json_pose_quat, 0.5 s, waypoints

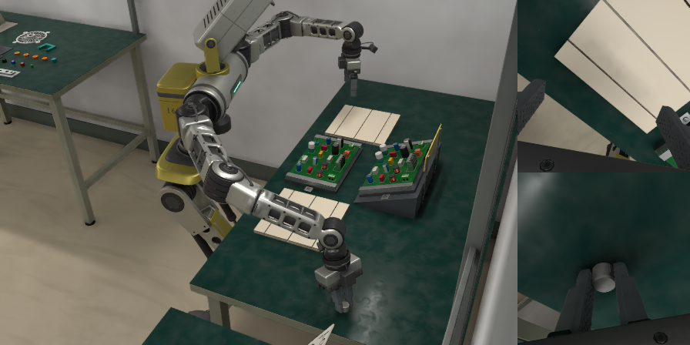R 528 -533 795, 19 -17 -97, 66 75 0, 21. L 416 405 916, 0 0 -100, 31 -95 0, 110. Base. Camera 628 -1536 1936, -23 78 -59, 97 25 -5
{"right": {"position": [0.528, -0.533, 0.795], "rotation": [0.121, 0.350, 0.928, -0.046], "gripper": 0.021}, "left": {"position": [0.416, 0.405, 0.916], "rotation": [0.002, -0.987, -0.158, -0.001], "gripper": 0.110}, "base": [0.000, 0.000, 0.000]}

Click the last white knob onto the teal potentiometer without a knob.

{"right": {"position": [0.527, -0.530, 0.823], "rotation": [0.125, 0.355, 0.925, -0.048], "gripper": 0.000}, "left": {"position": [0.416, 0.405, 0.917], "rotation": [0.000, -0.988, -0.153, 0.001]}}
